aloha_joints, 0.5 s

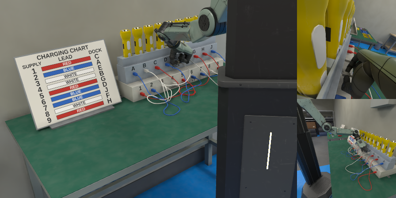R joints -42 28 54 -42 -67 110, 654 343 114, 29 24 -92, 65 -76 0, 1, tips 21 41 128, 25 67 131, 8 54 76, -14 52 67. Torso joints 828. Base. Camera -877 123 599, 89 23 -40, 22 -97 -7
[-0.729, 0.487, 0.949, -0.725, -1.178, 1.928, 0.01, 0.021, 0.041, 0.128, 0.025, 0.067, 0.131, 0.008, 0.054, 0.076, -0.014, 0.052, 0.067, 0.828, 0.000, 0.000, 0.000]

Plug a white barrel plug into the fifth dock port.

[-0.733, 0.535, 0.872, -0.735, -1.157, 1.949, 0.00, 0.025, 0.060, 0.118, 0.029, 0.048, 0.118, 0.008, 0.054, 0.076, -0.014, 0.052, 0.067, 0.828, 0.000, 0.000, 0.000]
